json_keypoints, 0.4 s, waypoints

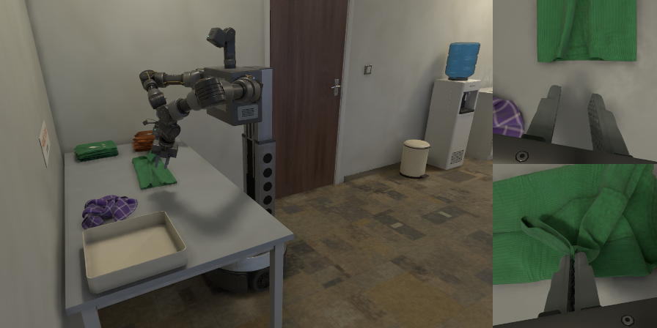R 445 -230 864, 37 14 -92, 3 -99 -13, 3. L 514 187 911, 18 -37 -91, -92 28 -29, 30. Base. Camera 835 1636 1454, -44 -82 -36, -88 48 -2
{"right": {"points": [401.0, -246.8, 974.6, 445.0, -219.1, 865.9, 445.8, -241.9, 862.8]}, "left": {"points": [492.9, 232.3, 1020.0, 491.2, 194.4, 903.4, 537.4, 180.5, 918.2]}, "base": [0.0, 0.0, 0.000]}

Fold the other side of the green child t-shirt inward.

{"right": {"points": [363.9, -245.6, 931.6, 428.4, -218.1, 833.7, 429.5, -237.9, 830.9]}, "left": {"points": [492.5, 232.7, 1019.8, 490.8, 194.8, 903.2, 536.9, 180.9, 918.0]}, "base": [0.1, 0.0, 0.001]}
